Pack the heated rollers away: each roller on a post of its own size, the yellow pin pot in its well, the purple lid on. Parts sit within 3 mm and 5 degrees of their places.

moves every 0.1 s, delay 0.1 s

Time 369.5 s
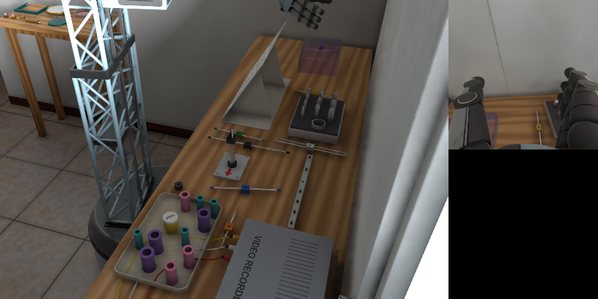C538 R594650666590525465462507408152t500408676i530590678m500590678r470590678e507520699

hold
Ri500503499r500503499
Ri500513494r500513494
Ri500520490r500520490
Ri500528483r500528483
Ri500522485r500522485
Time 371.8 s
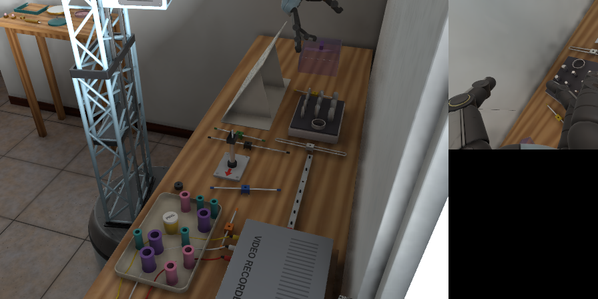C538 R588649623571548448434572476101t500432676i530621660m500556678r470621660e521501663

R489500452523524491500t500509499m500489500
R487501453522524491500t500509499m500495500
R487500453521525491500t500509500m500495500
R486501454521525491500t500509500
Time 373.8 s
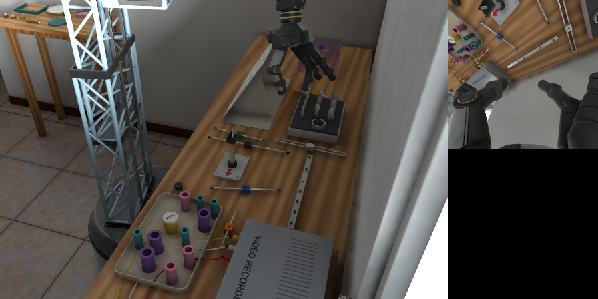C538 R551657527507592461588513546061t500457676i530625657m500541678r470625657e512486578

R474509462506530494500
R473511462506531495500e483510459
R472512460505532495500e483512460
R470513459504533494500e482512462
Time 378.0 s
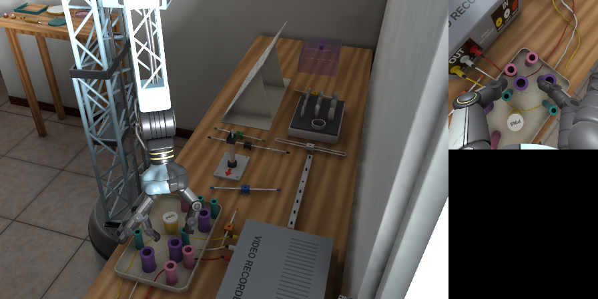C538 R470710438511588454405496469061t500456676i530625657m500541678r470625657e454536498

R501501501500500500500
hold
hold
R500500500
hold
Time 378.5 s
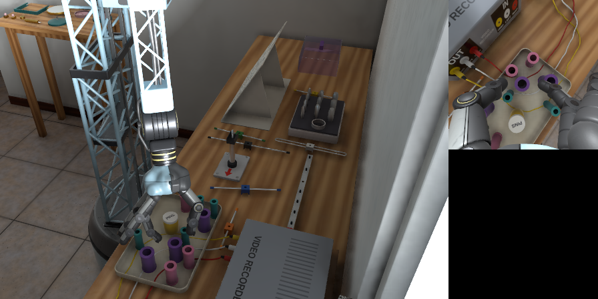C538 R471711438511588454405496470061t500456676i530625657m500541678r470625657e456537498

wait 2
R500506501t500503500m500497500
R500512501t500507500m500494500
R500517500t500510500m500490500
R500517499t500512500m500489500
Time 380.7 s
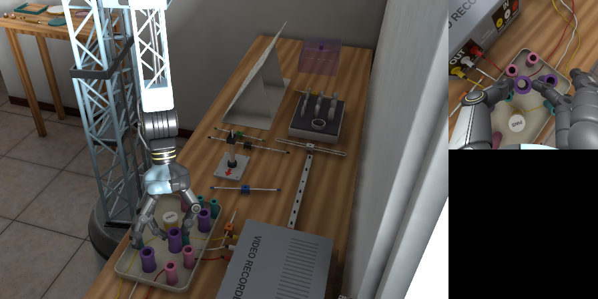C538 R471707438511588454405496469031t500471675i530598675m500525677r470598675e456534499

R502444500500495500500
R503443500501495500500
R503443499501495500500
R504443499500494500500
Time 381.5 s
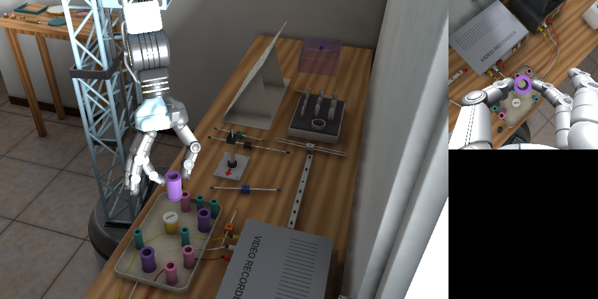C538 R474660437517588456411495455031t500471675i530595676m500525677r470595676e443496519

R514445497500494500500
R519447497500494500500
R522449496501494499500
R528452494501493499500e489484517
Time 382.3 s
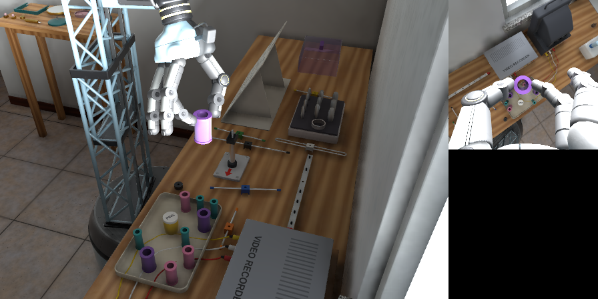C538 R494617433525588460421495440031t500471675i530595676m500525677r470595676e437478536

R555495494500493499500
R555500501500493499500
R554500509500493500500
R552500520500493500500
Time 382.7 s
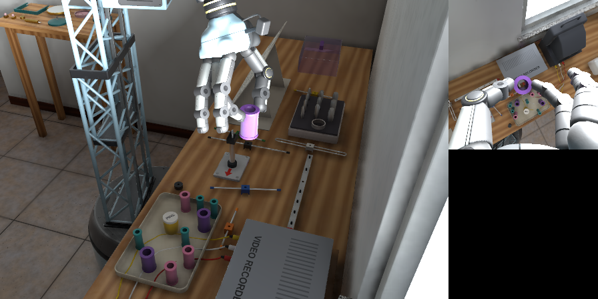C538 R518614431529588464427496431031t500471675i530595676m500525677r470595676e447482533

R549499528499493499500
R543499535499493499500
R539499540500493500500e515494512
R535499543500493500500
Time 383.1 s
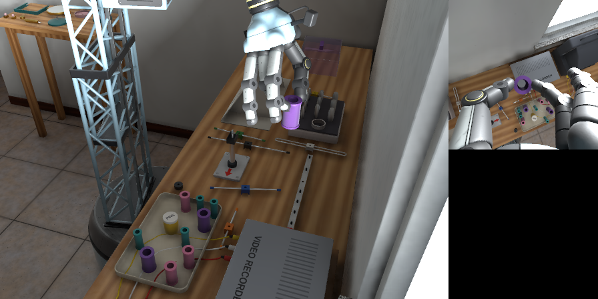C538 R539614443533588466435496424031t500471675i530595676m500525677r470595676e457481536

R531500546500493500500
R528500549500493500500
R526500551500492500500
R523499552501492500500
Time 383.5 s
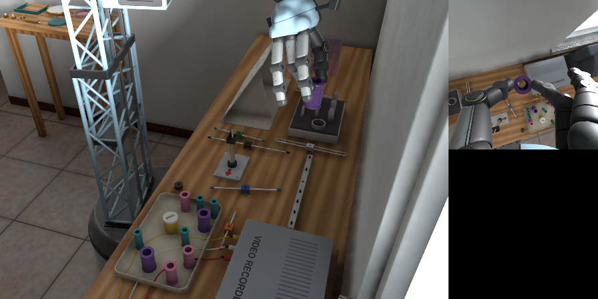C538 R553614463536588470443495418031t500471675i530595676m500525677r470595676e463477543

R520499552501493499500
R519500552501493500500
R520500553500492500500
R521500553500492500500e507492518
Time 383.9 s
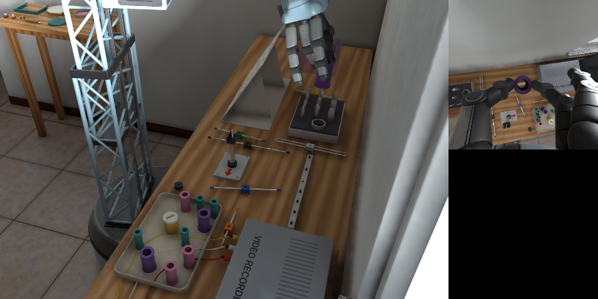C538 R562614485539588474452496412031t500471675i530595676m500525677r470595676e467473553

R519500553501493500500e507493517
R519500552501493500500e509493519
R520500553500492500500e510493520
R521500554500492500500
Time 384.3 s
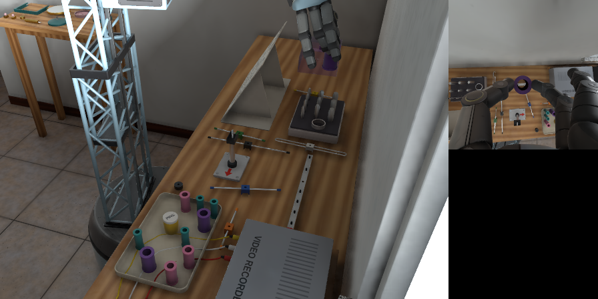C538 R570614508542588479462496408031t500471675i530595676m500525677r470595676e471469562

R520499553501493500500
R519500552501493500500
R519500552501493500500
R520499553500493500500
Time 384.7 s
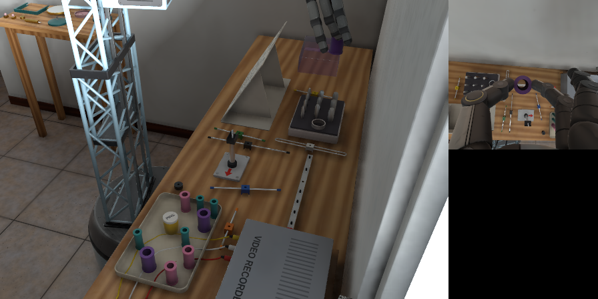C538 R578614531544588483473496404031t500471675i530595676m500525677r470595676e476466571

R520500553500493500500
R520500553500493500500
R520500552501493500500
R520500553501492500500
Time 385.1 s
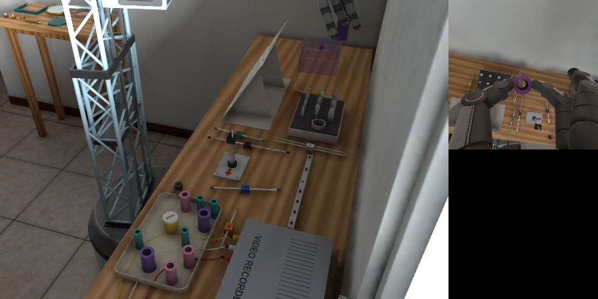C538 R587614554546588488483495402031t500471675i530595676m500525677r470595676e482465582

R519500553500493500500
R519501553500493500500
R520504553500493500500e516504521
R519513549500494500500e522508521
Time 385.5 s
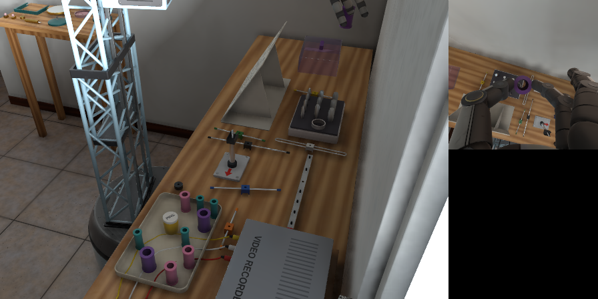C538 R595614577546588493493496400031t500471675i530595676m500525677r470595676e488465592

R518523546500494500500
R516532542500494499500
R513540536500494499500
R510546528500494500500
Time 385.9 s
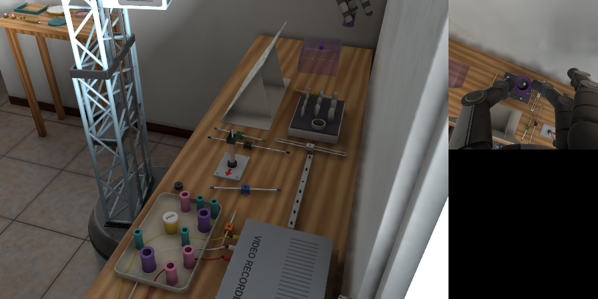C538 R603623598547588497502496400031t500471675i530595676m500525677r470595676e499470602

R508546521500494500500
R504530512
hold
hold
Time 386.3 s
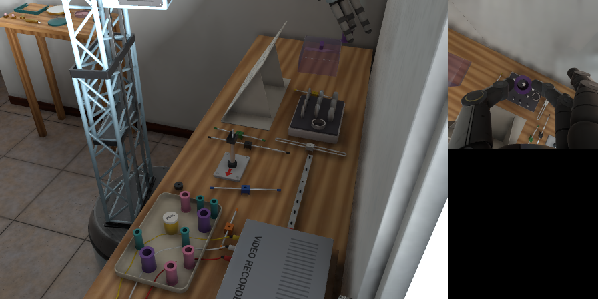C538 R606641607547588501510495401031t500471675i530595676m500525677r470595676e513480608

R499499499
R501504500501499500500
R503523505500497500500
R504543509500496500500
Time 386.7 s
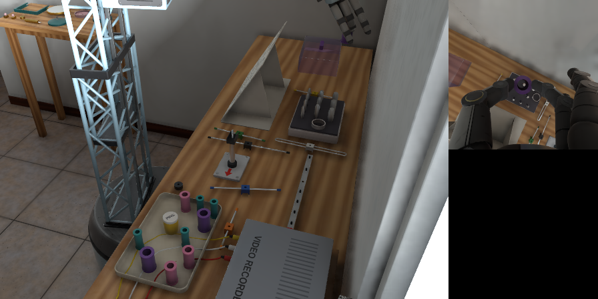C538 R606642607547588501510496401031t500471675i530595676m500525677r470595676e514481607

R504556512500495500500e538538510
R504557509500495500500e537540509
R501554506500495499500
R500551503500495499500
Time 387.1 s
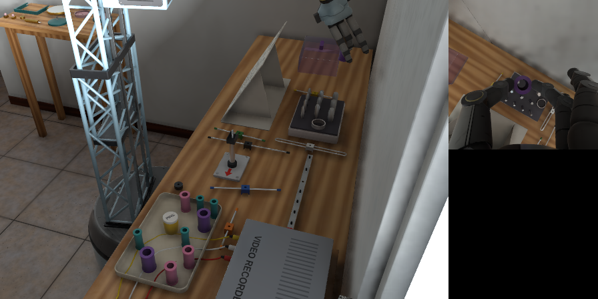C538 R608663612546588504517496402031t500471675i530595676m500525677r470595676e528495610

R500546502500496500500
R501540501500497500500
R499531500500498500500
R499524500500498499500
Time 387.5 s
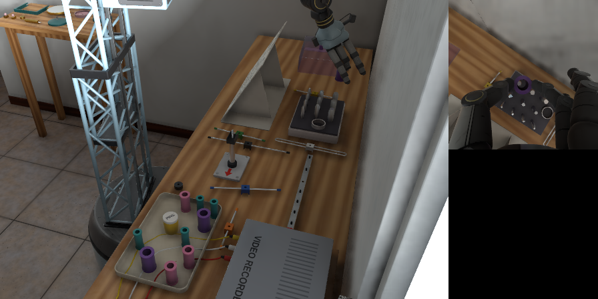C538 R608683613546588507523496403031t500471675i530595676m500525677r470595676e540511609

R499516500
R500511500500500500500
hold
hold
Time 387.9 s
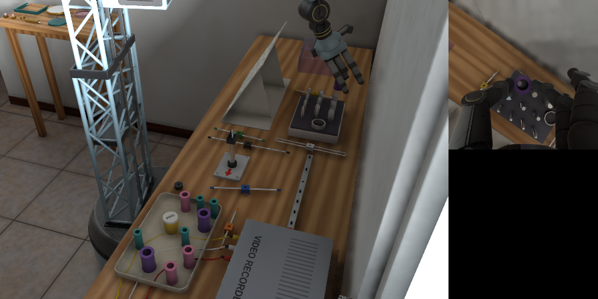C538 R608691613547588508525496403031t500471675i530595676m500525677r470595676e543518609

R499500500
hold
hold
hold
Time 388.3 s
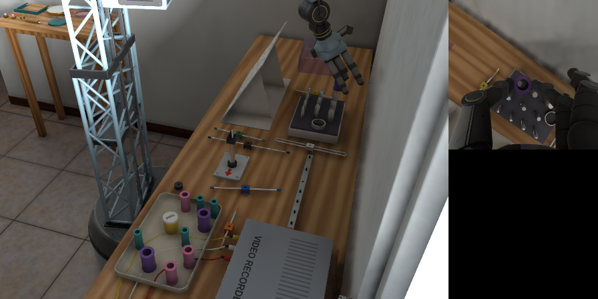C538 R608691613546588508525496403031t500471675i530595676m500525677r470595676e543519609

R498502502
R497504504e502503511
R497508504e504507511
R498511504e505510507
R499511501e504509503
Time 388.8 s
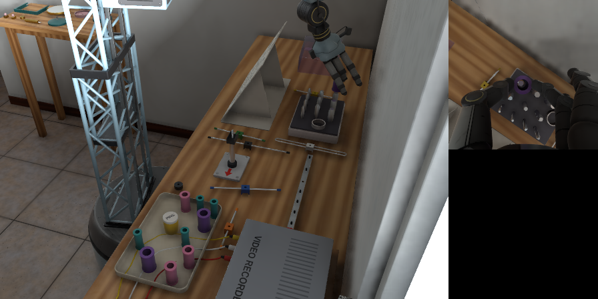C538 R607693614546588508525496403031t500471675i530595676m500525677r470595676e544520612

R500509500
R500510500
R500513500
R500518499
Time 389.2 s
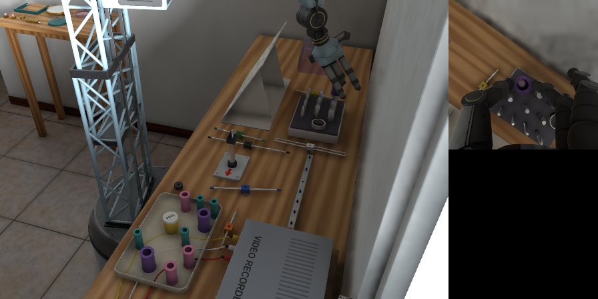C538 R607698614546588508525496403031t500471675i530595676m500525677r470595676e546524613

R500520500
R500519500
R499516500
R499511500
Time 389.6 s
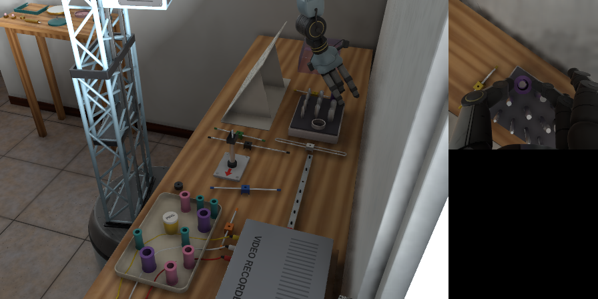C538 R607706614546588508525496403031t500471675i530595676m500525677r470595676e549532613

R500507500
hold
hold
hold
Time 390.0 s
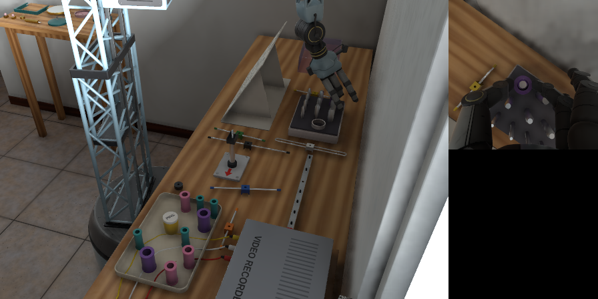C538 R607709614547588508525496403031t500471675i530595676m500525677r470595676e550535613

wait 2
R500500500t500504499m500495499
R500498500t500500499m500499500
R500495500t500499500m500501500
R500491500t500499500
R498487498500501500500t500499500m500501500
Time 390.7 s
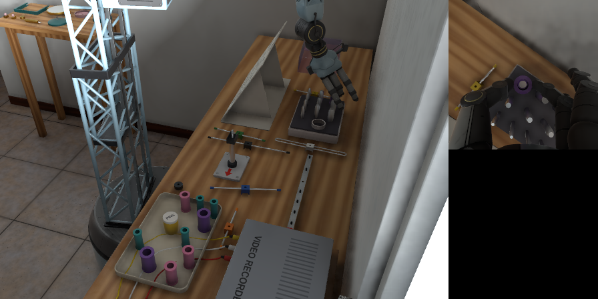C538 R607708614546588508525496403034t500469675i530595676m500527678r470595676e550534613

R496483495500502500500t500499500
R489482486500504500500t500495500i500502499m500505500r500502499e493482499
R481484475500506500500t500495500i500514492m500507500r500514492
R475489465500507500500i500517491r500517491
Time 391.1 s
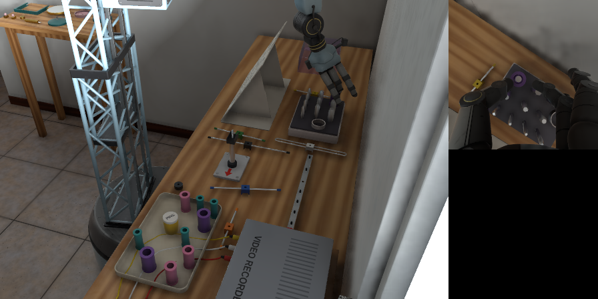C538 R603701610547588506520496402039t500467675i530596675m500530678r470596675e548527613

R470495458500508500500i500521487r500521487
R467499455500510501500t500498500i500517489r500517489e496495479
R467500456500510501500i500512491r500512491e497497479
R467501456500511500500e497499477
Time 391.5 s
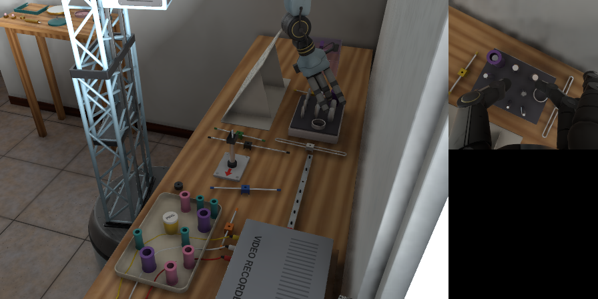C538 R591699592547588500507496400047t500464675i530620661m500534678r470620661e545523605

R467502455500511500500i500503497r500503497e497501475
R466502455500511500500e496501475
R467501456500512501500e495501474
R467501456500512501500e494501473
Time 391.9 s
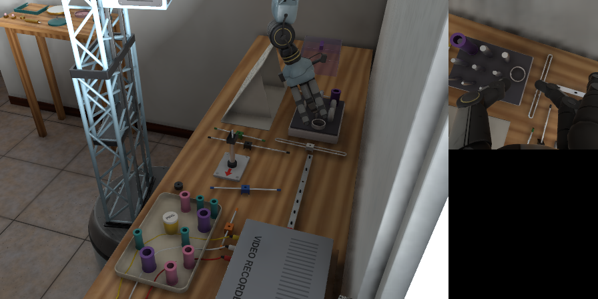C538 R577699572546588492491496400048t500463675i530624658m500534678r470624658e544523594

R467501455500512500500e494501472
R467501455500512500500e493502471
R467501456500513500500e492502470
R467501456500513500500e491502470
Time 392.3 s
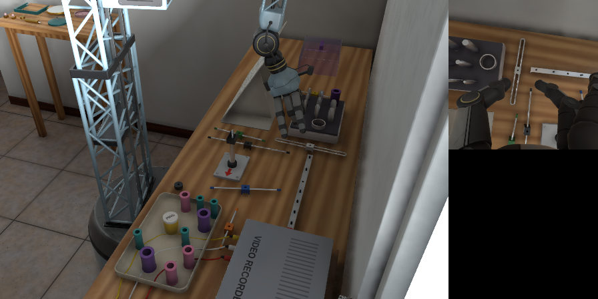C538 R563700553544589485473497404048t500463675i530624657m500534678r470624657e541524582

R467501455500513501500e489502470
R466501456500513501500e488502470
R466501457500513500500e487502470
R465501458500513500500
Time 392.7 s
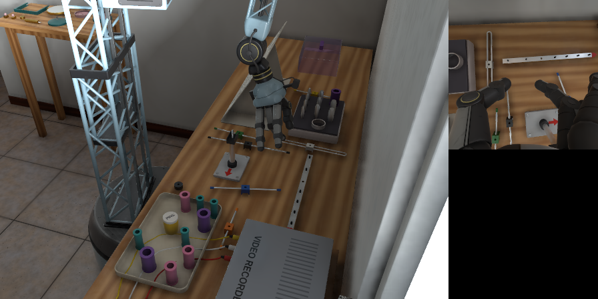C538 R548700534540589477455497411048t500463675i530624657m500534678r470624657e536525568

R464501458500514501500
R463500458500514501500
R463501459500513500500e484503472
R462501461500513500500e483503472
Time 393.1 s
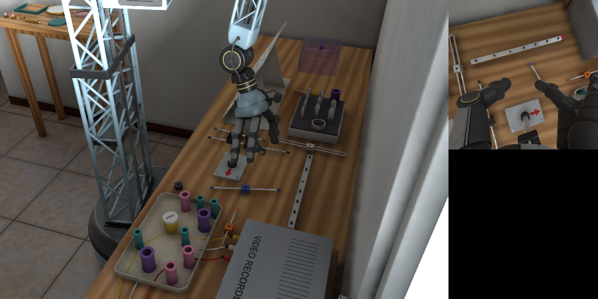C538 R533701515534589470438497422048t500463675i530624657m500534678r470624657e529525554

R461501461500513501500e481502472
R460501461500513501500e480502473
R460501462500513500500
R459500464500513500500
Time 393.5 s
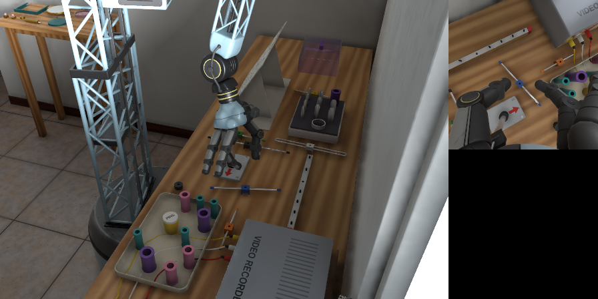C538 R516701498527589464424497435048t500463675i530624657m500534678r470624657e521527541

R458500465500513501500
R457501465500513501500
R457501466499512500500e476504477
R455500467499512500500e475503478
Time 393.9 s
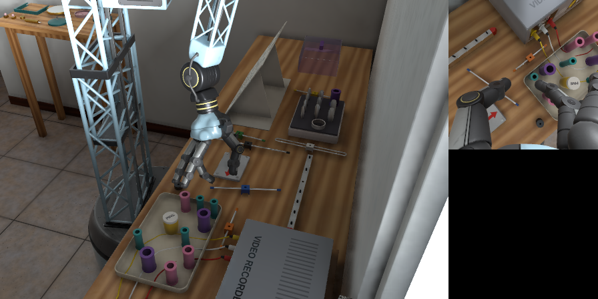C538 R498702482519590460413497451048t500463675i530624657m500534678r470624657e509527529

R454500469500512501500e473502478
R454500469500512501500e471502478
R454501469500511500500e470503479
R454501470500511500500
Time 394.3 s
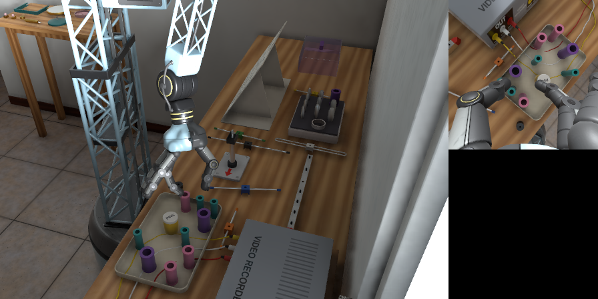C538 R478702469511590457406496467048t500463675i530624657m500534678r470624657e497528519

R454501470500510501500
R455502471500510501500
R458503472500509500500
R464505475500507500500
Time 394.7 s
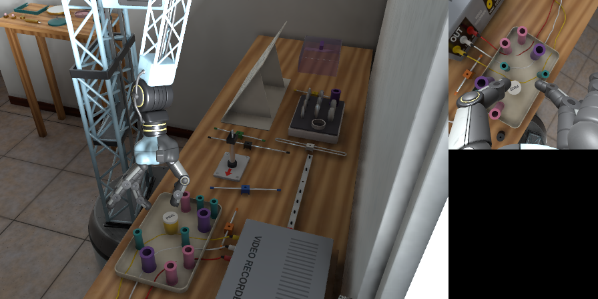C538 R459703455504590456402496482048t500463675i530624657m500534678r470624657e482530510

R469508480500506500500e482511488
R478512486500505501500e490515490
R486514490500504501500e493515492
R492512494e498513495
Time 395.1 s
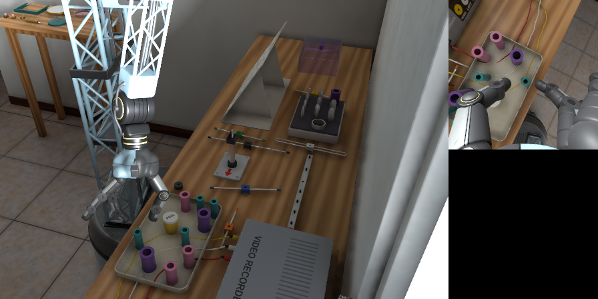C538 R447707447500590456401496490048t500463675i530624657m500534678r470624657e472534504

R496508498499501500500
R500504500
hold
hold
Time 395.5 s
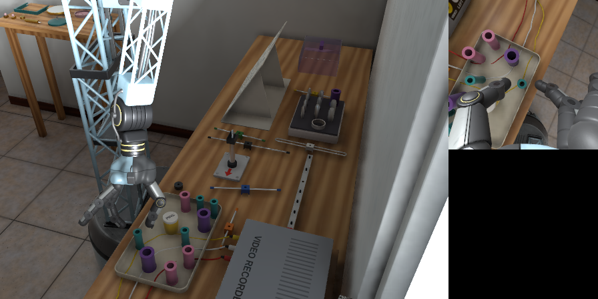C538 R445710446500590456400496492048t500463675i530624657m500534678r470624657e471538502

hold
hold
R500506501t500501500m500499500
R500512502t500504500m500495500
R500517502t500508500m500492500
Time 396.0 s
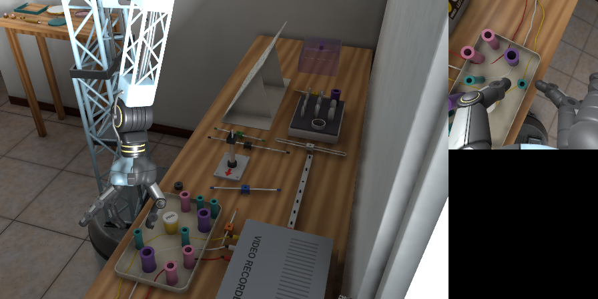C538 R445712446500590456400496492047t500463675i530624657m500534678r470624657e472539502

R500518501t500510500m500490500
R500515501t500511500m500489500
R500510500t500511500m500489500
Rt500504500m500499500
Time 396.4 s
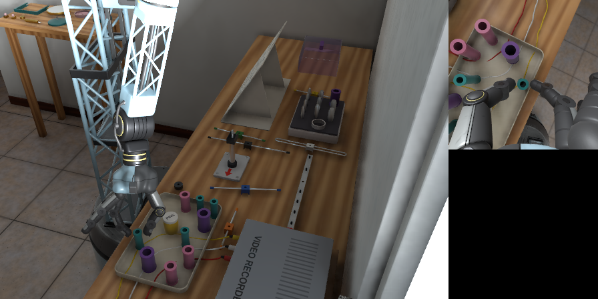C538 R445719447500590456400496492025t500474675i530624657m500522678r470624657e473546501

Rt500503500i500498502m500495499r500498502
R500500501t500504499i500494505m500491497r500494505
Rt500505498i500493506m500488496r500493506
Rt500506498i500492506r500492506
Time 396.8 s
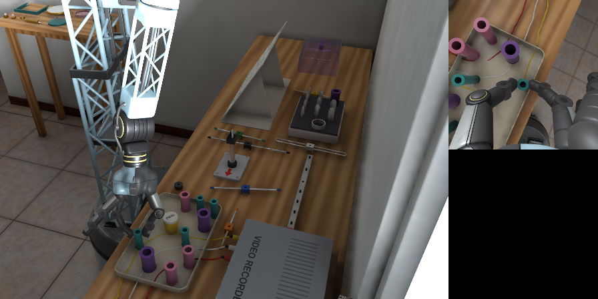C538 R445719447500590456400496492019t500477676i530621660m500519678r470621660e473547500

Rt500507498i500492506m500489497r500492506
R500499500i500492506r500492506
R500495500i500492505r500492505
R500490500i500492505m500489496r500492505
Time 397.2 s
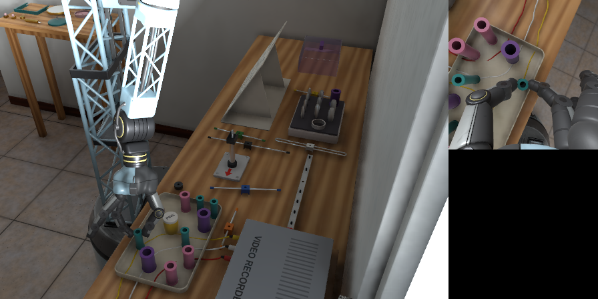C538 R445719447500590456400496492018t500477675i530612667m500518678r470612667e473547500

R500482500i500492505r500492505
R501475501i500492505r500492505e498476506
R505471504500498500500i500492504r500492504e500472509
R511471509501496500500i500493503r500493503e502471511
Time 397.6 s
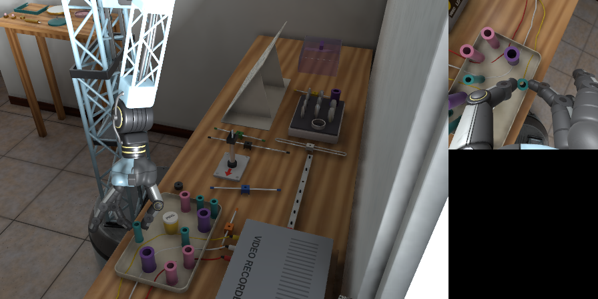C538 R446711447500590456400496491018t500477675i530602673m500518678r470602673e472540502

R522476517501493500500
R532481525500491500500i500496502r500496502
R540488531500489500500
R543493534500488500500e533491519
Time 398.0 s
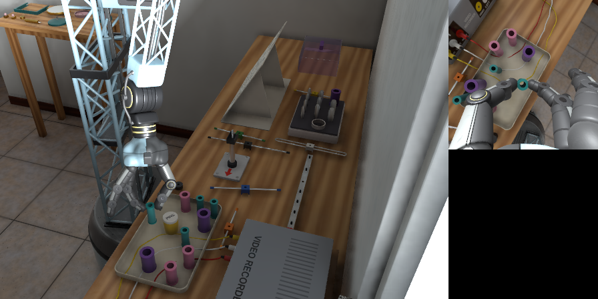C538 R456701455505590456402496480018t500477675i530596676m500518678r470596676e477529508

R544495534500487500500e534494520
R545495534500487500500e531494520
R544496535500487500500e530494521
R544496535500486500500e529495521
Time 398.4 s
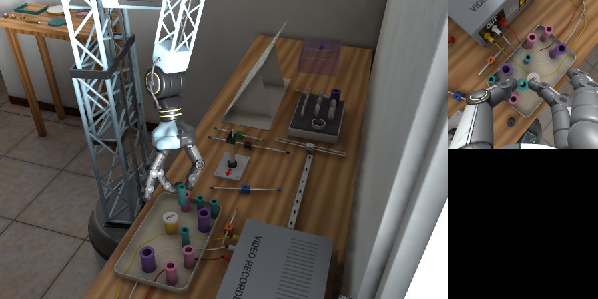C538 R476699470513590458408495462018t500477675i530594677m500518678r470594677e491525517

R544496535501485500500e527494522
R544495534501485499500e526494523
R544496534500485499500e524494523
R544495534500485500500e522494523
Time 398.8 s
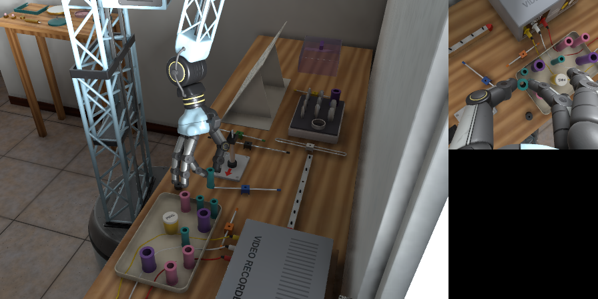C538 R494697486522590462418496443018t500477675i530594677m500518678r470594677e504523527

R544496535500484500500e522493524
R545496534500484500500e521494524
R544496535501484500500e519494525
R542495536501484500500
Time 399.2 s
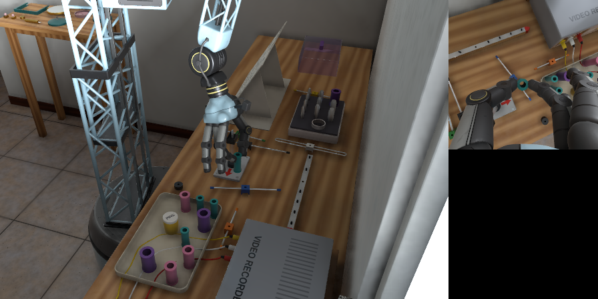C538 R514695501530590467434495425018t500477675i530594677m500518678r470594677e514521538

R541495537500484499500
R541495538500484499500
R540496539500483500500e516494526
R538495540501483500500e515494527
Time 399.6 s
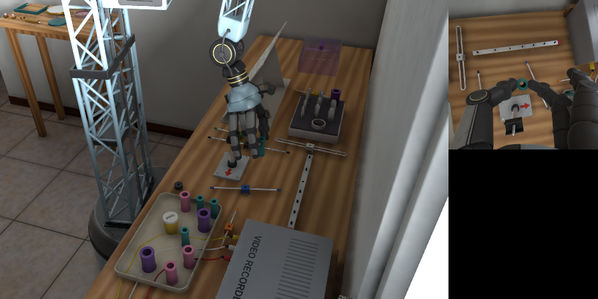C538 R531693517537590476453495412018t500477675i530594677m500518678r470594677e521518549

R537495542501484500500e513493527
R535495543500484500500
R533495545500484500500
R532495546500484500500
